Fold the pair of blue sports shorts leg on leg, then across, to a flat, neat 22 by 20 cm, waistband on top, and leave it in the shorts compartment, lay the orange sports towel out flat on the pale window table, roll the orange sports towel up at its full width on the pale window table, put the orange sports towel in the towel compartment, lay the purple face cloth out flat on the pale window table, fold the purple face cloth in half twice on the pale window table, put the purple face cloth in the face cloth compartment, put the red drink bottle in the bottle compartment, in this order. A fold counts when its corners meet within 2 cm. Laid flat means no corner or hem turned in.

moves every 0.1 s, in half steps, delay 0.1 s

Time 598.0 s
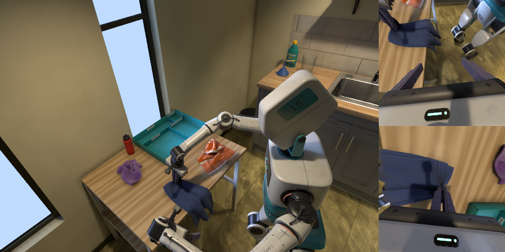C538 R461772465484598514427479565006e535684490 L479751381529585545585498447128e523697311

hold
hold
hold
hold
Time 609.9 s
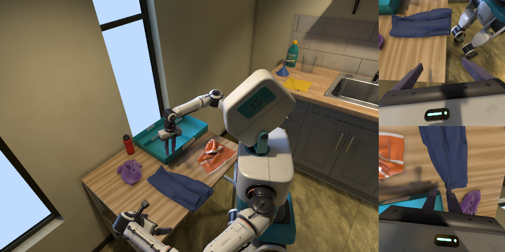C538 R456744495489599491417486446030e528679539 L447751388529585545585498447128e491697318

R516496493499470506500
R514498493497472503500
R509498496498484501500
hold
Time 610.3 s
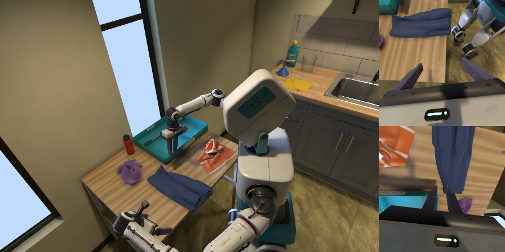C538 R459743494488598487433483428030e531680542 L447751388529585545585498447128e491697318

R500500500500500500500
hold
R500500498500502500510
R505502489500512498500
R507502477501524496520
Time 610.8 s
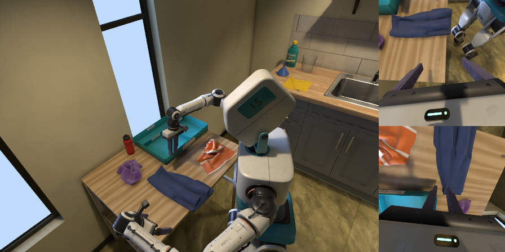C538 R459743494488598487434482427030e531680542 L447751388529585545585498447128e491697318

R509504471503528495500e491484488
R510506474503528495510
R510506474501530496500
R508508473501530496510
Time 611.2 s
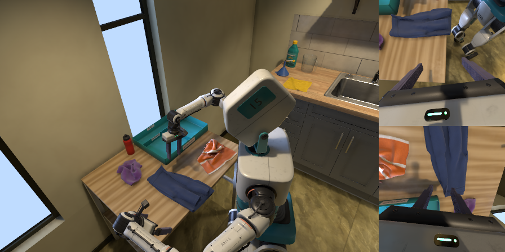C538 R461744488489599491420486441060e529678539 L447751388529585545585498447128e491697318

R508510473501528494500
R510512474501528494510
R510512476501528496500
R508514475501530496510
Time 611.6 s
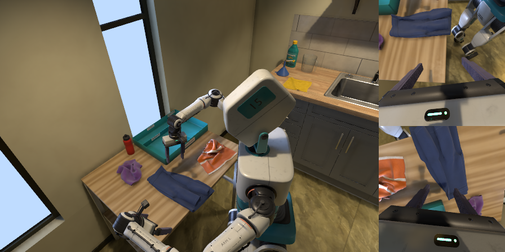C538 R463746482491599494409490461080e526677536 L447751388529585545585498447128e490697318

R506516475501530496500
R508516475501528496509
R508516475501528494500
R507518477501528494510
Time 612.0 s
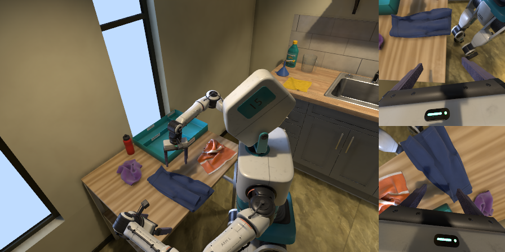C538 R465749477493600497402493482098e522677532 L447751388529585545585498447128e490697318

R507518477501528496500
R505518477501530496510e486496480
R505520477501530496500
R505518477501528496510
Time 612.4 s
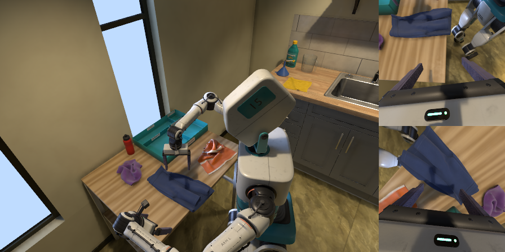C538 R467754471497600499400497505118e518677528 L447751388529585545585498447128e490697318

R507520477499528496500
R508520475499528496500
R506522475501528496500
R506524475500528498500
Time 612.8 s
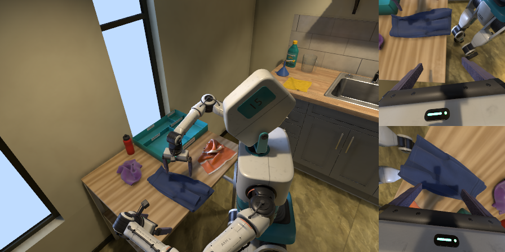C538 R468758466500600500404500527128e515678523 L447751388529585545585498447128e490697318

R506526475500530500500
R506528473500530502500
R506532475500528502500
R505536479500528500500
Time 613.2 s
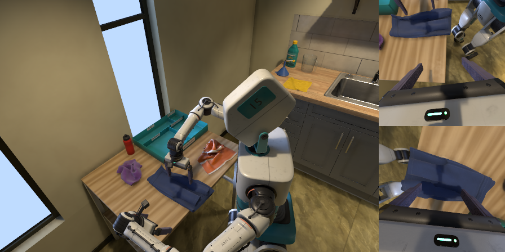C538 R469764460500600500413500549128e512680519 L447751388529585545585498447128e491697318

R503540486500526500500
R500544492500522500500
R500554498500512500500e494518492
R500558500
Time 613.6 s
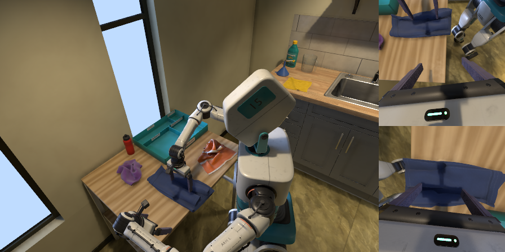C538 R470773457501600500424500565128e510684516 L447751388529585545585498447128e491697318

R500536498
R500510500
hold
hold
